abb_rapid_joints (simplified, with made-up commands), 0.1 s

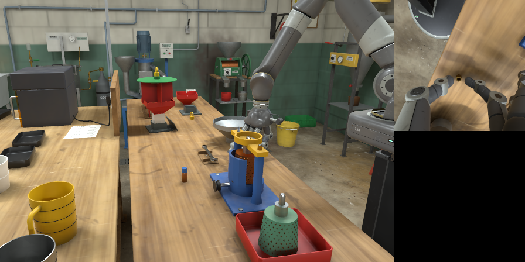R joints 70 33 18 123 -30 31 -59, 319 -353 33, 0 0 -100, 96 28 0, 24, tips 0 -25 175, 30 124 157, 0 23 178, -30 125 157. Torso joints 813. Camera 982 648 486, -35 -89 -30, -93 37 0
MoveAbsJ [70.0,32.6,18.4,123.4,-29.8,31.3,-58.9], v10, fine, tool0;
g_MoveTo 23.8;
Set_thumb [0.0,-24.6,175.4];
Set_index [30.3,124.3,157.0];
Set_middle [0.0,22.5,177.9];
Set_ring [-30.3,124.6,157.0];
Set_torso [812.5];

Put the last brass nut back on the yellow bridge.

MoveAbsJ [69.3,33.8,17.6,123.3,-30.2,29.8,-57.9], v80, fine, tool0;
g_MoveTo 24.2;
Set_thumb [0.0,-24.7,175.4];
Set_index [30.3,123.8,157.5];
Set_middle [0.0,23.0,177.9];
Set_ring [-30.3,124.4,157.3];
